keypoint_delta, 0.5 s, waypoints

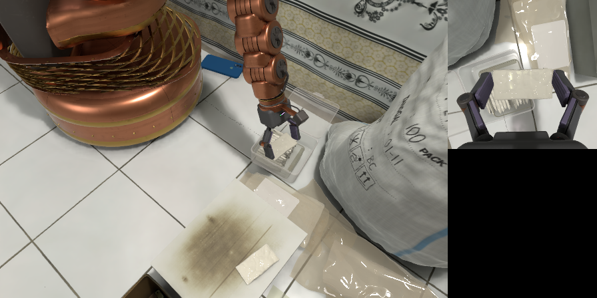R 159 687 473, 29 89 -35, -78 0 -63, 85. Camera 847, 0 83 56, 100 0 0

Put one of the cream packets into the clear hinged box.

R503546561511487524566487499
